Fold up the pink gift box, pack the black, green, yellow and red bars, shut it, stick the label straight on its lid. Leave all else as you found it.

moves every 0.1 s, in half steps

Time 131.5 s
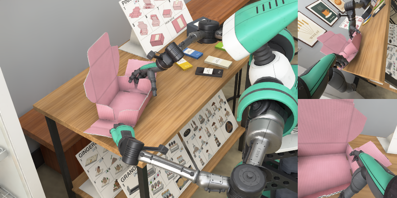C538 R479752582469588465436508576096t515470612i524622613m503626613r488619615l471615594e554726651 L464747498472589536508539408071t515496625i521410626m504409625r488408621l472408608e554724430

Lt500502500
hold
hold
L498502501
hold
L498502501
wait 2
L473498517500508500500t500499500i500501500m500501500r500502500l500501500e462526523
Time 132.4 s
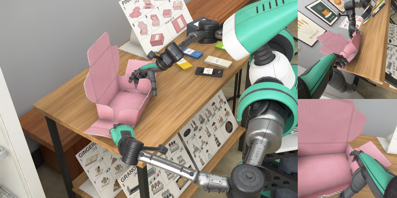C538 R479752582469588465436508576096t515470612i524622613m503626613r488619615l471615594e554726651 L464748498472589535508539408072t515497625i521409626m504409625r488408621l472408608e553724430

L447496532500516500500t500496500i500502500r500503500
L436494541502518499500t501485500i500507500m500504500
L438496542502518499500t501480499i500510500m500506499r500502500l499499500
L453492547503516500500t500501500i499500500m500501500
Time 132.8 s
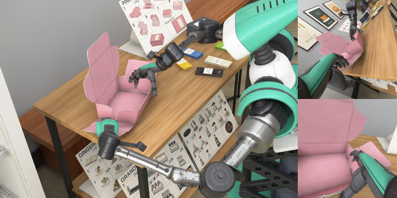C538 R479752582469588465436508576096t515470612i524622613m503627613r488619615l471615594e554725651 L451746507478589540494540409050t516481624i521417626m504414625r488412621l473412610e536733443

L471490557504514502500t499510500i500497500m500499500
L492488563506510501500
L507486569508508501500t500503499i500501499m500502500r500502500
L512486567508506501500i500501500e490504513
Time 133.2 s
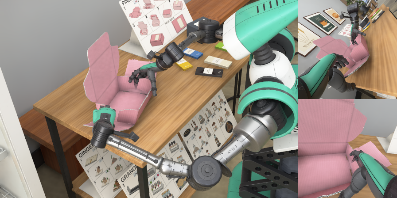C538 R479752582469588465436508576096t515470612i524622613m503627613r488619615l471615594e554725651 L450743521481586546487545411063t515492624i521415625m504414625r488413621l472411609e528735452

L513490561506506501500t500498500i500502500r500503500l500501500
Rm501496502 L510490554504506502500t500497500i500502500r500507500l500506500
L507492551t500492500i500505500m500501500l500507500
L507492543503504500500
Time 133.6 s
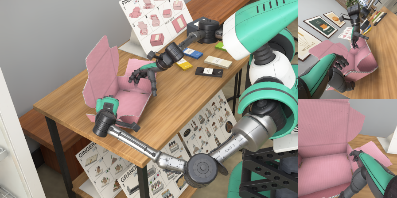C538 R479752582469588465436508576096t515470612i524622614m502627612r488619615l471615594e554725651 L452741531481585549484546413058t515489624i521417625m504415625r488419621l472417609e525736456

L506496539501506502500t501492500i500504500m500503500r500503500l500503500
L505498535t501492500i500504500m500504500r500503500l500503500
L505500529501502502500t501493500i500504500m500504500r500504500l500504500
L504500525501502502500t500493499i500505499m500505499r500504500l500504500
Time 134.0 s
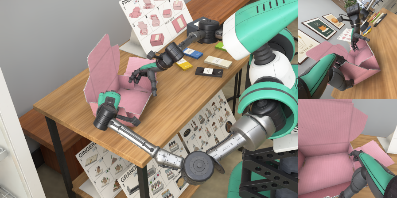C538 R479752582469588464436508576096t515470612i524622613m502627612r488619615l471615594e554726651 L453740539482585550481547414044t515481624i521423625m504419625r488424622l472422609e523737459

L506504526501502502500t500492499i500506500m500505500r500504500l500504500
L506516536498504504500t501491499i500506500m500505500r500504500l500504500
L507530543494506505500t501491499i500506500m500505500r500504500l500504500e491504515
L505538535482504507500t501490498i500506499m500505499r500504500l500504500
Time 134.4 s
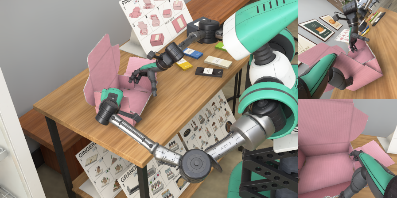C538 R479752582469588464436508576096t515470612i523622613m502627612r488619615l471615594e554726651 L455742546481585548476544413030t515474623i521431625m504426625r488429622l472426609e522737462

L502550519472502507500t500505501i500500501m500502500r500501500l501500500
L499560508469500507500t500504501i500499500m500499500r500502500l501500500
L495568504472498507500t501493499i500503499m500501500r500503500
L494566502479498506500t504470493i500511497m500505499
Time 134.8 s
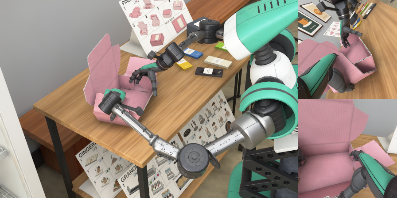C538 R479752582470588464436509576096t515470612i523622613m502627612r488619615l471615594e554726651 L455749546477593528476523406043t512489624i521434624m504428624r488432622l473425609e520734464

Ri498501499 L497546502487500506500t507450487i500516495m501508498
Rt501500500 L500536497487502506500r500505499
L499544496484504505500m500504499r500506498
L498542497488502502500i500501500
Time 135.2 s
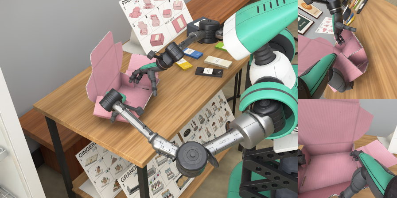C538 R479752582470588464436509576096t515469612i523622613m502627613r488619615l471615594e554726651 L454752545473595519473511404031t512485624i521448620m504430624r487427622l473425609e519733464

Rt500501501i498501500 L500538500496500501500r500506498
Ri498500500 Lr500505499
hold
Rr500499500 Lr501505499l499502500
L498534501
Ri498501500 L498528501
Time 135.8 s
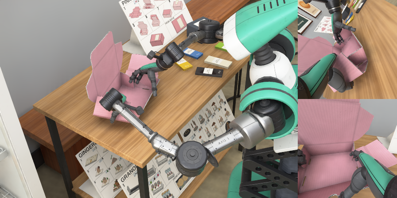C538 R479752582470588464436509576096t515470613i523622613m502627613r488618615l471615594e554726651 L454752545473595518473510404032t512485624i521447620m504429624r487426622l473424609e519732465

L498520501t506458488i500499500r500505499
L497514500t506461490i500499501m500506499r500504499
L496508501t504471494m500504499r500503499l500502500
L494502499t501490499i500501500m500502500r500501500l500501500
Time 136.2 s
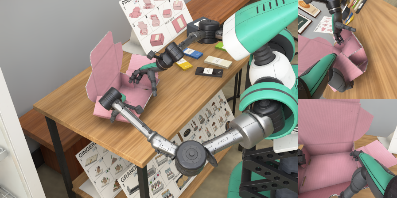C538 R479752582470588464436509576096t514470613i523623613m502627613r488618615l471615594e554726651 L454752545474595517473510404032t513484624i521446621m504429624r487426621l473424609e519732465

L496498498t499500500m500501500
L495492497t499501500i500500499m500499500r500499500l500499500
L493486495501500502500t499498500i500501500m500501500r500501500l499500500
L495484494t499498500i500499500m500500499r501500500l500499500
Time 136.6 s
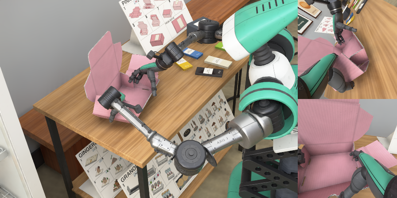C538 R479752582469588464436509576096t515470613i524623613m502626613r488618615l471615594e554726651 L453750545473595518473510404034t513487624i521447621m504428625r487425622l473424609e518731466

L496486495t499500499i500498500m500498499r500499500l500497500
L496486495498500501500t500507500i500486503m500491500r500493500l500494500
L498484497498502501500t501502500m500496500r500498500l500498500e497484502
L496480498498502501500t502505501i500481503m500494501r500495500l500495500
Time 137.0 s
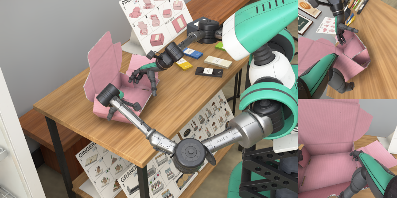C538 R479752582470588464436509576096t515470613i524623614m502626613r488618615l471615594e554726651 L452746544473595517472510404046t513490624i521436623m504421625r488420622l473419609e518729466

L495476497497502500500t502504501i500483502m500495501r500495500
L495460497496502501500i500486501
L495444497494502502500t501500500i500494500m500499500r500499500l499499500
L493440498491502502500i500498500l499499500
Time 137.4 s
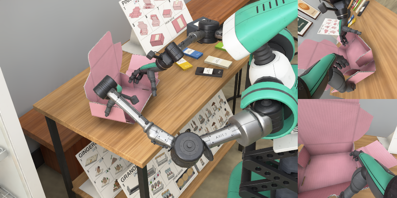C538 R479752582470588464436509576096t515470613i524622614m502626613r488618615l471615594e554726651 L451738543472595515471507405061t515493625i521418625m504417625r488416622l473416609e516725469

L495448504491502502500t500497500i500501500m500503500r500503500l500502500
L497460512494500502500t500494500l500502500
L500470516494500502500t501492500i500504500
L499484511t501482498i500510499m500504499
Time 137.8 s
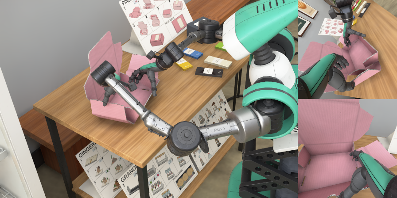C538 R479752582470588464436509576096t515470613i524622614m502626613r488618615l471615594e554726651 L450729544471595510470501405053t515488624i521420625m504420625r488419622l473417609e514718474

Lt501478497i500512499m500506499
Lt499504500i500496500m500499500
Lt499513501i500492501
L501500502
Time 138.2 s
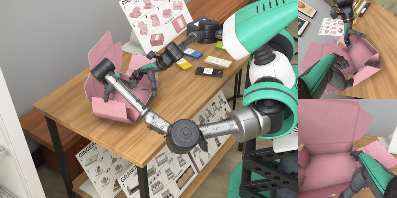C538 R479752582470588464436509576096t515470613i524622614m502626613r488618615l471615594e554726651 L450728545471595510470500405046t515483624i521422625m504421625r488419622l473417609e514718475

Lt500505500
hold
Lt500499500
hold
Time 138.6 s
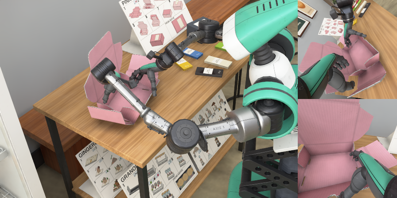C538 R479752582470588464436509576096t515470613i524622614m502626613r488618615l471615594e554726651 L450728545471595510470500405052t515487624i521420625m504420625r488419622l473417609e514718475

hold
L497522515t500498500i500501500r500503500l500503500
L492544529500502500500t501493500i500503500m500502500r500506500l500506500
L492556532t500498500i500502500r500502500l500503500
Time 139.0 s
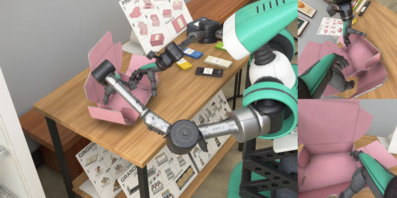C538 R479752582470588464436509576096t515470613i524622614m502626613r488618615l471615594e554726651 L450732548471595510469501405048t515484624i521421625m504420625r488422622l473420609e513720476

L493554521498502501500t500496500i500505500m500505500r500505500l500505500e500516503
L497554512t500496500i500505500m500505500r500505500
L497554505i500505500m500505500r500506500l500506500
L497554502t500497500i500505500m500505500r500505500
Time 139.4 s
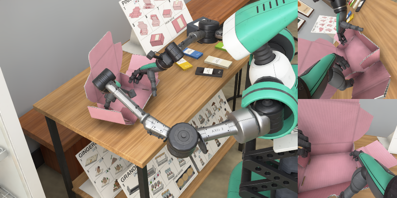C538 R479752582470588464436509576096t515470613i524622614m502626613r488618615l471615594e554726651 L449743551471595510468500405039t515480624i521426625m504425625r488427622l473425609e513724477

L498550501t500497500i500504500m500505500
L500530500t500497500
L500510500t500495499i500503499m500501499
L500500500t500499500i500501500m500501500
